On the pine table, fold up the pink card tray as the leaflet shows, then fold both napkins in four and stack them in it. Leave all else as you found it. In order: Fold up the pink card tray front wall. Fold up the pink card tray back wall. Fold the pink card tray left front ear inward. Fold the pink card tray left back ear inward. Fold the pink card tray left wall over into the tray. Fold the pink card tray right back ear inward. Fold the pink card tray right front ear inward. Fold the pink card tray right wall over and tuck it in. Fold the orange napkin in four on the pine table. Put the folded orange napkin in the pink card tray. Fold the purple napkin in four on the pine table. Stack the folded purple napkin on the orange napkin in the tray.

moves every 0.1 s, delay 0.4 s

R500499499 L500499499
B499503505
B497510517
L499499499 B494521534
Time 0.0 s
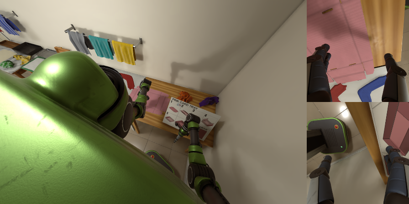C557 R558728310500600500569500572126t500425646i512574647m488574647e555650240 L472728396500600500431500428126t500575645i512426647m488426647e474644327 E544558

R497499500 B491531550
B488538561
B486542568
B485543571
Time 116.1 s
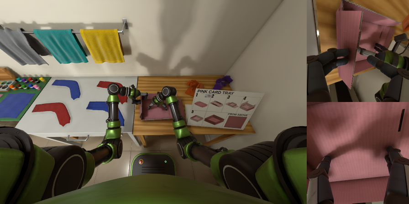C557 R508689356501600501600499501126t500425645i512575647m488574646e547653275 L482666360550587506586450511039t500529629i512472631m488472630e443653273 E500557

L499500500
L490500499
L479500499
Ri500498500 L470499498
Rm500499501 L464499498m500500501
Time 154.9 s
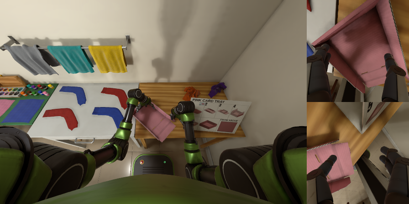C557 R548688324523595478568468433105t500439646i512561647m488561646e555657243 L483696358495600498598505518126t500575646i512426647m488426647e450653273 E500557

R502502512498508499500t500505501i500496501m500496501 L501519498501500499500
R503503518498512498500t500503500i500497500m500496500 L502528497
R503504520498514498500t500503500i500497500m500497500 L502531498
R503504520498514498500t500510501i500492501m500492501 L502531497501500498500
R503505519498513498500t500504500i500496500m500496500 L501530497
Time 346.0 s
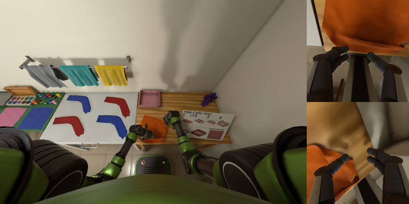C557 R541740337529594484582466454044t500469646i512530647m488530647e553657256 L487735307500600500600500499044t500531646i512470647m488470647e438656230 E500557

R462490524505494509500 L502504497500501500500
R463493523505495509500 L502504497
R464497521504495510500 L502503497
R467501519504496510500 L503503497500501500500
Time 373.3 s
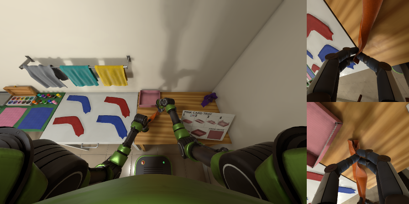C557 R516725370496600503570505429000t500495641i512506644m488506644e549653273 L473727327468589532563545437000t500505641i512494644m488494644e443657243 E500557

R515520484501500501500 L515519484501500500500
R515519484502500501500 L515518483501500501500
R515518484 L515517484
R515517484 L515516484501500501500
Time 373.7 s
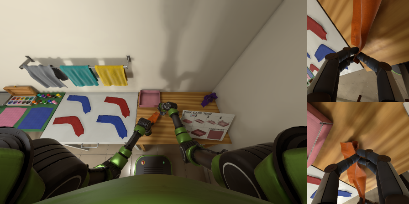C557 R520731365495600504570507429000t500495641i512506644m488506644e551655268 L478733322467588533562547437000t500505641i512494644m488494644e442657242 E500557

R514516484 L514515485
R514516485501500501500 L514515485501500500500
R513515486 L513514486501500500500
R512514486 L512513486
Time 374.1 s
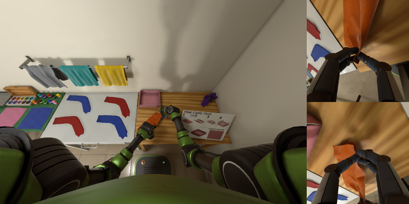C557 R525737361494600506570508429000t500495641i512506644m488506644e552656263 L482739318466588534562548438000t500505641i512494644m488494644e442657243 E500557

R512512487 L511511487
R511511488501500500500 L511510488501501500500
R510509489 L510509489
R508508490501500501500 L509508491
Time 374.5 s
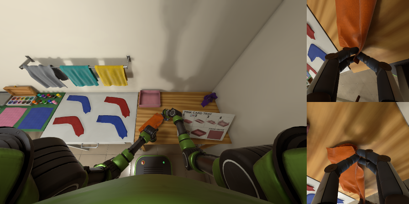C557 R529742356493600507570509429000t500495641i512506644m488506644e553656260 L486744313465587535562549438000t500505641i512494644m488494644e442657243 E500557

R506505493 L506505493
L503502496500500500500
hold
R500500499
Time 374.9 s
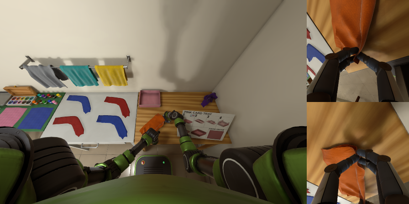C557 R533746353493599507570510429000t500495641i512506644m488506644e554657257 L490747310465587536561550438000t500505641i512494644m488494644e442657244 E500557

hold
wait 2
R500499499499500499500t500510495i500492496m500491496 L501500498
R501499498t500508497i500494497m500492497 L502500497500500501500t500493497i500506498m500506498
R502499498498500498500t500504499i500497499m500496499 L503499496t500503502i500498501m500498501
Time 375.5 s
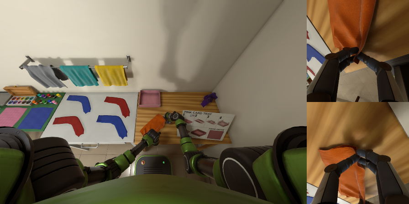C557 R534746352492599508570511429000t500495641i512506644m488506644e554657257 L491747309465587536561550438000t500505641i512494644m488494644e442657244 E500557

R502499497498500498500t500495502i500504501m500504501 L504499496t500511503i500491502m500491502
R502499497498500497500t500488503i500510502m500509501 L504499495t500514504i500487502m500488502
R501499497498500497500t500488504i500509502m500509502 L503499495t500510503i500491502m500492502
R502500497498500497500t500487503i500511502m500511502 L503499495t500509501i500491501m500491501
R502500497497500498500t500494501i500505501m500506501 L503499495t500504500i500496500m500496500
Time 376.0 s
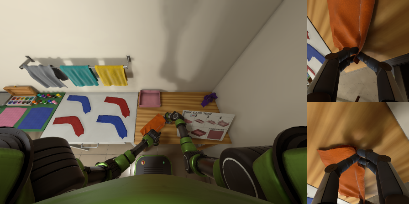C557 R534746352494600506570509429000t500495642i512507645m488507645e554657257 L491747308465587536561550438000t500508643i512492645m488492645e442657245 E500557

R502499497497500498500t500493500i500507500m500507500 L503499495t500507500i500493500m500492500
R502499497498500498500t500497500i500503500m500503500 L504499496t500503500i500497500m500497500
R502499497498500498500t500494500i500507500m500506500 L504499496t500507500i500493500m500493500
R501499497498500498500t500497500i500504500m500503500 L504498496t500503500i500496500m500497500
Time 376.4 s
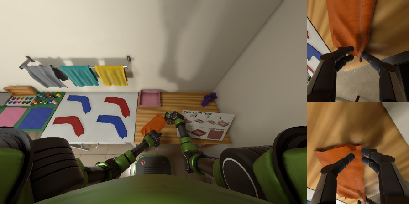C557 R535746351497600504570505429020t500481646i512518647m488518647e554657257 L493747307465586536560550438023t500521646i512481647m488481647e442657245 E500557

R502495497497500497500t500494500i500506500m500506500 L505495494t500506500i500493500m500493500
R502491497497500497500t500497500i500503500m500503500 L506491492t500503500i500497500m500497500
R503487497497500496500t500495500i500505500m500505500 L507488491t500506500i500495500m500494500
R502485496497500497500 L507486491500499499500t500503500m500497500
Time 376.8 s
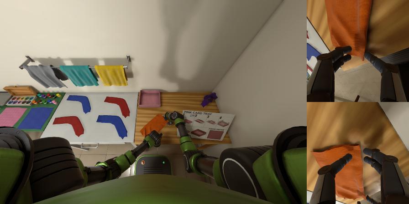C557 R535746350499600501570501429030t500475646i512523647m488523647e554656258 L494747306465586536560550438035t500527646i512475647m488475647e442657245 E500557

R501484497497498497500t500496500i500504500m500504500 L505483494499497498500t500504500i500496500m500496500
R499482499498497498500i500503500m500503500 L503481496497495496500t500503500i500496500m500497500
R497481500498496498500t500497500i500503500m500503500 L501479499495494495500
R496480501499495498500t500497500i500503500m500504500 L500479500494493494500t500502500m500497500
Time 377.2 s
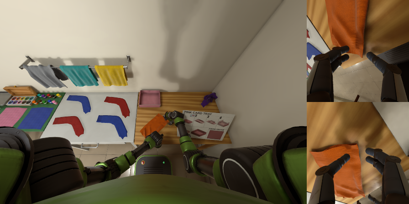C557 R536743349502600498570496429040t500471646i512528647m488528647e554657257 L496744304465586536561550438045t500532646i512470647m488470647e441657244 E500557

R495480501499495498500m500503500 L499478500494493494500m500498500
R496481500499495499500 L499479500495493494500i500499500
R497486500499496499500i500501500 L499485499496495495500t500501500
hold
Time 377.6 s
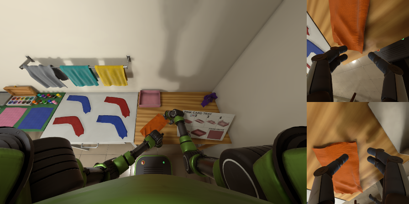C557 R536738349505600495573493432047t500467646i512531647m488531647e554657257 L497738303467590530567544440050t500534646i512467647m488467647e440657243 E500557

hold
hold
L500499500
hold
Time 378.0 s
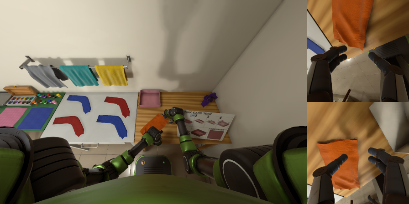C557 R535733350507600495576492436049t500466646i512533647m488533647e553657257 L497733303471593523573537442052t500535646i512466647m488466647e439657241 E500557

L499498501500498500500
L496498503499496499500
L493496506498493498500
L491496509498491497500
L490495511498489496500t500501500i500499500m500499500
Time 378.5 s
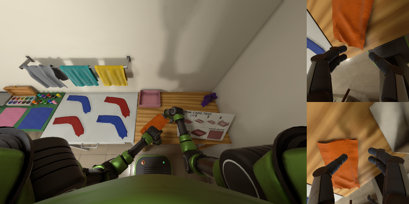C557 R535733350507600495576491436049t500466646i512533647m488533647e553657257 L497732303471593523573537442052t500535646i512466647m488466647e439657241 E500557

L489495512497488496500
R499499498500499500500t500499500i500501500 L488494513497487495500
R499497496501496500500 L488494514496486495500t500501500i500499500m500499500
R498496494501492500500m500501500 L488495515496485495500t500501500i500499500m500499500
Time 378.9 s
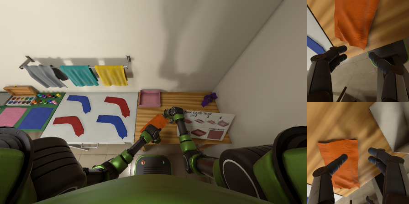C557 R535733350507600495576492436049t500466646i512533647m488533647e553657257 L494731306472594518579534448053t500535646i512466647m488466647e440657241 E500557

R498496492502489500500 L488496516496484495500
R497496492502487500500t500499500i500501500 L489497516496483495500i500499500
R497496491503486500500m500501500 L490497517497483495500
R496495490503485500500i500501500m500501500 L491498518497482495500t500501500i500499500m500499500
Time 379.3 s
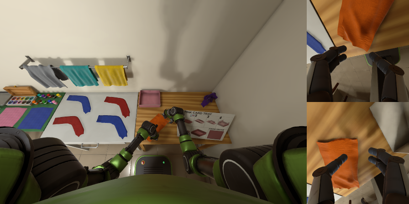C557 R535732349507600495578492438050t500466646i512533647m488533647e554657256 L491730310475596510587527460054t500536646i512465647m488465647e441657241 E500557

R496495489503484500500t500499500i500501500 L492499519498482495500
R495496489503483500500i500501500m500501500 L493500520498481495500i500499500
R494497489503482500500m500501500 L493500520498481495500t500501500m500499500
R493498488503481500500t500499500i500501500 L493500520498480495500
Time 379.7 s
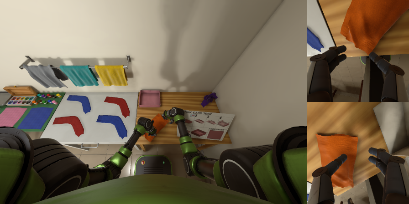C557 R534731347507600499587493450052t500465646i512534647m488534647e554657254 L488729315479598502595521476055t500537646i512464647m488465647e443657243 E500557

R493498488503481501500m500501500 L493500520498480495500
R493499488503480501500t500499500i500501500m500501500 L494501520499480495500t500501500i500499500m500499500
R493499488502480502500t500499500i500501500 L495501520499480495500
R492500488502479502500t500499500m500502500 L496502521499480495500t500501500m500499500
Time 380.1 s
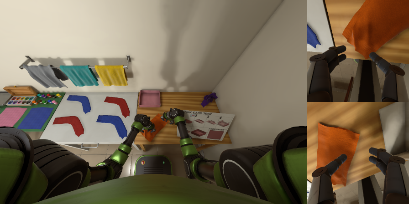C557 R532730344507600503594494465053t500464646i512534647m488534647e554657252 L486729321484599496599515493057t500538646i512464647m488464647e444657245 E500557

R491500488502479502500i500501500 L497502522498480495500i500499500m500499500
R490501488502479502500t500499500i500501500 L498502522498481495500
R489501488502479502500 L499503521499481495500
R489502489502478502500t500499500i500502500m500501500 L501504521500481496500t500501500i500499500m500499500
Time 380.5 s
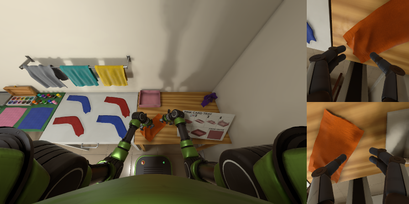C557 R530730340505600508599496486055t500463646i512535647m488535647e554657249 L484729327491599491598510515058t500538645i512463647m488463647e445657248 E500557

R488502489502478502500t500499500 L503507520500482497500
R488502489502479502500t500499500m500501500 L505509520500482497500i500499500m500499500
R488502489502479502500t500499500 L507511520500483497500t500501500i500499500m500499500
R488503490502480502500t500499500i500501500m500501500 L509513518500484498500
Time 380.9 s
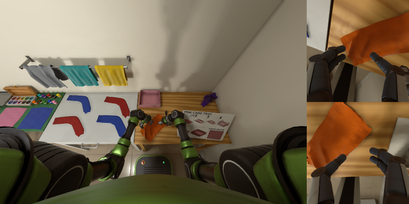C557 R526730336500599511599498512056t500463646i512536647m488537647e554657248 L484731335500599488592505538059t500539645i512463647m488463646e446657253 E500557

R488505491502480502500t500499500 L510513518500485498500
R487507491502481502500t500499500i500501500m500501500 L510513517500485498500t500501500i500499500m500499500
R487509491502482501500t500499500 L510513516500486498500
R487511492502483501500t500499500i500501500m500501500 L510512514500487498500i500498500m500499500
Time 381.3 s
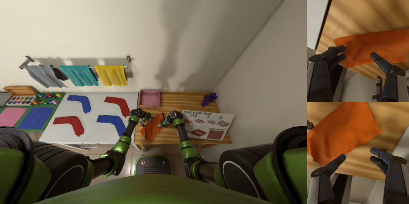C557 R523731333495599513594500535058t500462646i512537647m488537647e554657249 L486734342505599488583502555061t500540645i512462647m488462646e447656258 E500557

R488512493501483501500t500499500m500501500 L510511512500489498500i500499500m500499500
R488512494501484501500t500499500i500501500 L508508510500492498500
R489511494501485501500t500499500i500501500m500501500 L504505506501495499500
R489511494501487501500t500499500m500502500 L502502503
